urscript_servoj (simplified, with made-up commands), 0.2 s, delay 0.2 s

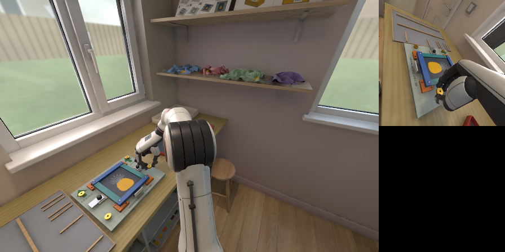R joints 30 19 94 15 85 -130, 582 -145 885, 0 0 -100, 49 87 0, 17, tips 21 48 176, 34 87 177, 8 87 177, -14 58 81, -31 58 74. Torso joints 359. Base. Camera 8 94 1452, 64 -59 -49, -68 -73 0
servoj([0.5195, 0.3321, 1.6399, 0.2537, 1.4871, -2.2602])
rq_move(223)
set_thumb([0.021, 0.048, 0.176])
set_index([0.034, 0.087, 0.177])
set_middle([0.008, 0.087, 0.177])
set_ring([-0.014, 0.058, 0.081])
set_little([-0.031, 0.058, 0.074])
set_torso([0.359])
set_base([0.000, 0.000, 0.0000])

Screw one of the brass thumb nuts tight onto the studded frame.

servoj([0.4589, 0.3275, 1.6494, 0.1761, 1.6086, -2.4248])
rq_move(251)
set_thumb([0.021, 0.057, 0.174])
set_index([0.033, 0.082, 0.176])
set_middle([0.008, 0.082, 0.175])
set_ring([-0.014, 0.060, 0.080])
set_little([-0.031, 0.059, 0.073])
